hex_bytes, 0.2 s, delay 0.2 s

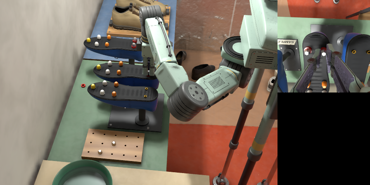R 41 908 1058, 0 100 0, -8 0 -100, 14. Base. Camera 1869, 0 70 71, 100 0 0

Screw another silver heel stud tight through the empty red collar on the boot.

800800800803804D3CFFF800800800
